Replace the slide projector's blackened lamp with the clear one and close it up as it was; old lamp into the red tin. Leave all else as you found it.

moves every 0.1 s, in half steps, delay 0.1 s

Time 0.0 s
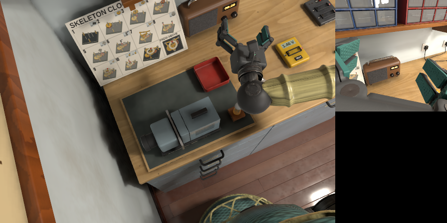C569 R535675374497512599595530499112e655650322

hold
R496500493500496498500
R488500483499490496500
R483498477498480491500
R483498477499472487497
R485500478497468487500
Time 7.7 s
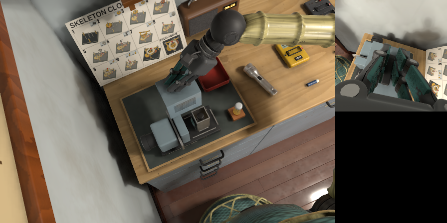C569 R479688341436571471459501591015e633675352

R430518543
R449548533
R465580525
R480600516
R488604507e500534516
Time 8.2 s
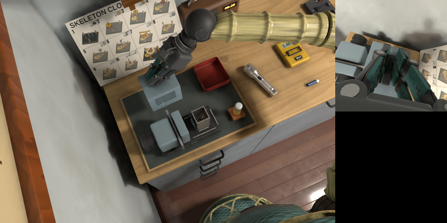C569 R466704349435571471460500592015e622681358

R493604502e504532515
R498602500e504534515
R500582502
R500560500
R500536500
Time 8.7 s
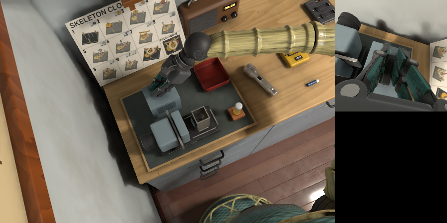C569 R465727350435570472460500592015e623689361

R500524500
hold
R500502498
hold
hold
R500502500500500500524
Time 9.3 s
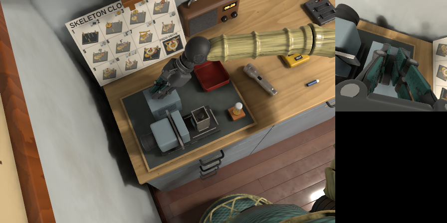C569 R465730350435570472460500592015e623691362

hold
hold
hold
hold
hold
R500488498
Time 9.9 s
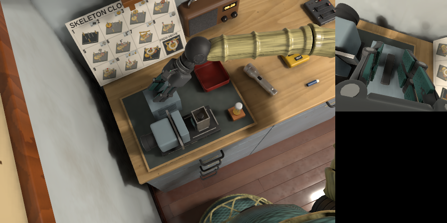C569 R465731350435570472460500592040e623691362

R503466497
R520452486500500498507
R545452474
R567464463500500500515
R581476456
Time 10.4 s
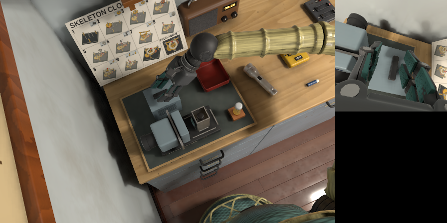C569 R474720345435571472460500592054e632686358

R586488451500500500510
R586494449
R586502449498498500509
R584510452
R571520460
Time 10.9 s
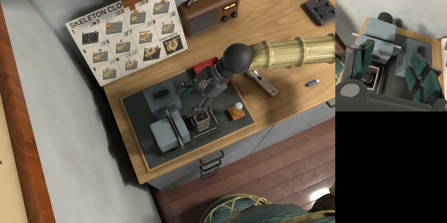C569 R497720332434570472461500592072e655688351

R546528472e545510482
R522526485e523506491
R508516494
hold
hold
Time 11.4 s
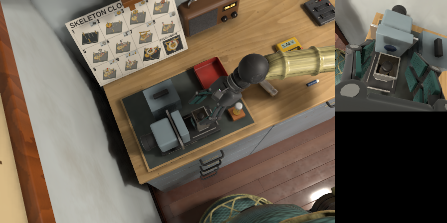C569 R504724328435570472460500592072e662690349

hold
hold
R494524499500500498500
R490548498
R491556496500500498500
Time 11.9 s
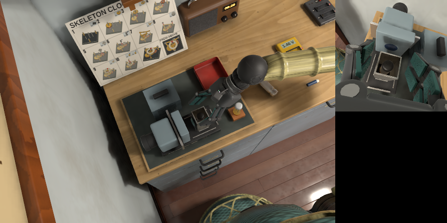C569 R503729328436571472460500592072e660691350

R495548497500500498492
R497536497
R496524499
R498510500
R500502500
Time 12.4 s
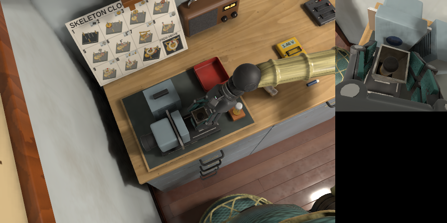C569 R502738328436572472460501592064e659693352

R500500500502502500475
hold
R500500498500500500500
hold
hold
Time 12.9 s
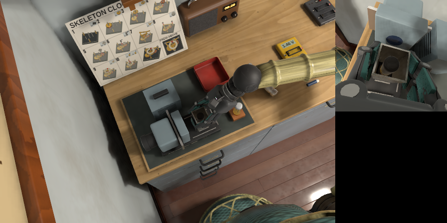C569 R502738328436572472460500592050e659693351

hold
R498482500
R498462500
R498440500
R499428498
R498418500
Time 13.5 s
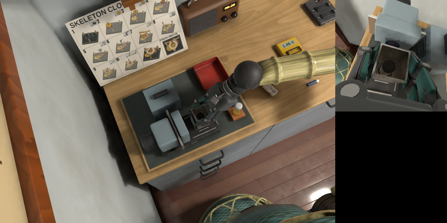C569 R502729328436572472460500592050e659689350

R499420498
R499434498
R498454500
R498476500
R498492500
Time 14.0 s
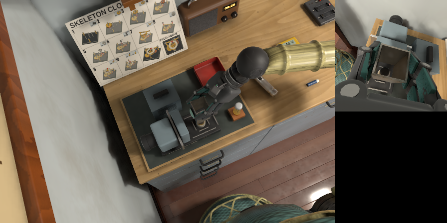C569 R501712328436572472460500592050e658684348

hold
hold
R492500523
R484502548
R476506572
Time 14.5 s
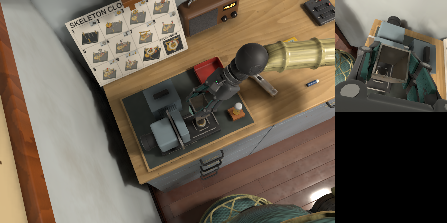C569 R500712332436572472460500592050e656685349

R471514586
R471532586
R473552576
R480572559
R486584540
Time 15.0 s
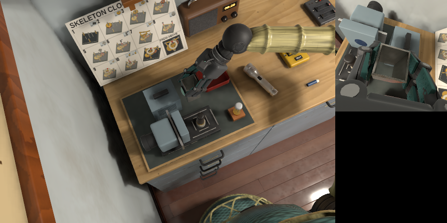C569 R493723353436572472460501592050e649693356

R493592519
R499592506
R500572500
R500550500
R499532498
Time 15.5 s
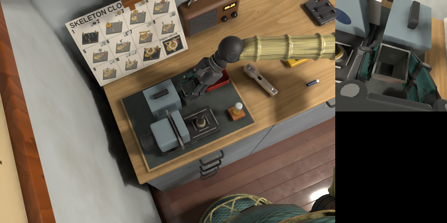C569 R492744356436571472460500592050e649702359

R499520498
R500510500
hold
hold
R500504500500500498522
hold
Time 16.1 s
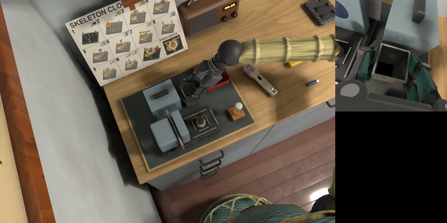C569 R492746356436572472460500592051e649702359

hold
hold
R500488498
R500466500
R500440498
